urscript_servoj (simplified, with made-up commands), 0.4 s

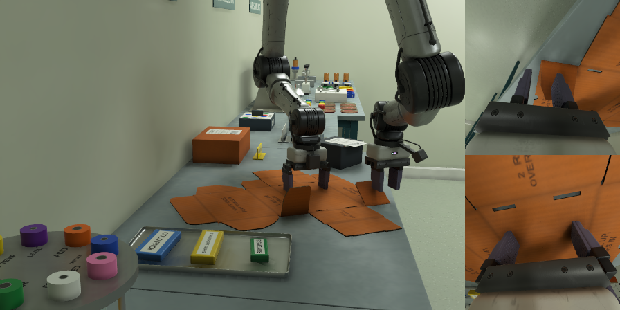R joints -3 19 -85 96 -1 -77 -5, 49 -19 15, 0 0 -100, -100 0 0, 94. L joints -1 34 -112 107 -13 -75 22, -96 133 46, 0 0 -100, 100 0 0, 37. Torso joints 599. Base. Camera 696 1258 432, -32 -92 -23, -95 32 0
right: servoj([-0.0507, 0.3306, -1.4797, 1.6714, -0.0213, -1.3365, -0.0832])
right: rq_move(1)
left: servoj([-0.0167, 0.5869, -1.9477, 1.8601, -0.2321, -1.3162, 0.3773])
left: rq_move(153)
set_torso([0.599])
set_base([0.000, 0.000, 0.0000])

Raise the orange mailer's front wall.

right: servoj([-0.0498, 0.3211, -1.4803, 1.6311, -0.0239, -1.3056, -0.0823])
right: rq_move(0)
left: servoj([-0.0994, 0.6040, -2.0035, 1.8332, -0.3459, -1.3229, 0.4600])
left: rq_move(69)
